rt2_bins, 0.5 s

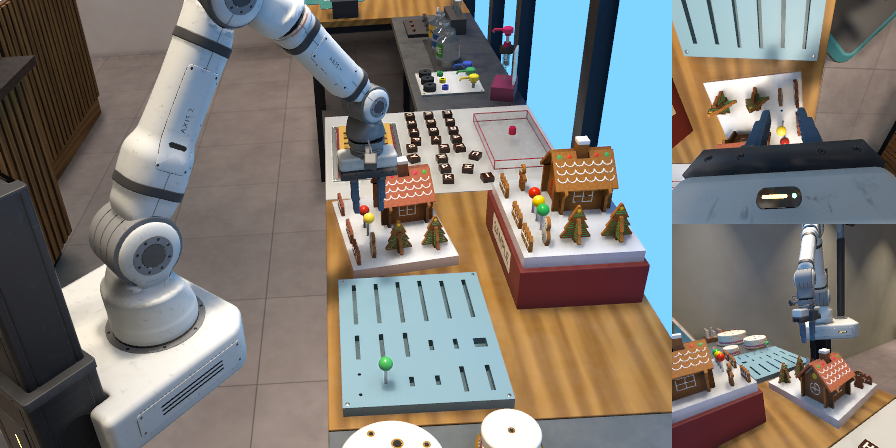R 534 -87 131, -1 0 -100, -74 68 1, 38. Base. Camera -428 -853 874, 63 56 -54, 64 -77 -6

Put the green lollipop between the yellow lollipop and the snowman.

0 55 64 136 128 128 119 167 128 128 128
